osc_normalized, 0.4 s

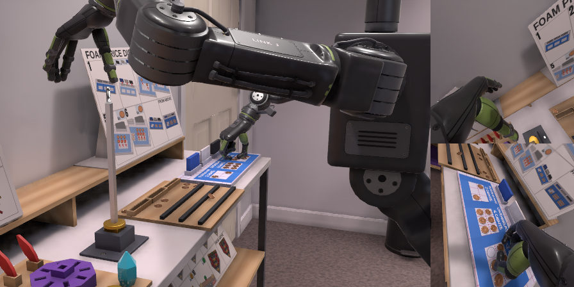R 434 -426 9, -1 -1 -100, 72 69 -1, 9, tips 18 29 107, 18 61 108, 6 45 65, -10 42 57, -22 41 52. L 563 189 325, 0 0 -100, -100 0 0, 96, tips 15 12 123, 21 -106 124, 4 -106 125, -13 -107 122, -28 -104 102. Base. Camera 45 958 395, 30 -93 -22, -95 -31 1

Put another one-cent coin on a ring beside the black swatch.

[0.001, 0.057, 0.151, 0.002, 0.001, 0.064, 0.63, -0.007, -0.012, -0.012, -0.002, 0.032, -0.005, 0.000, -0.008, 0.046, 0.001, -0.008, 0.037, 0.001, -0.009, 0.033, 0.000, 0.000, 0.000, 0.000, 0.000, 0.000, -1.00, 0.000, 0.000, 0.000, 0.000, 0.000, 0.000, 0.000, 0.000, 0.000, 0.000, 0.000, 0.000, 0.000, 0.000, 0.000, 0.000, 0.000, 0.000]
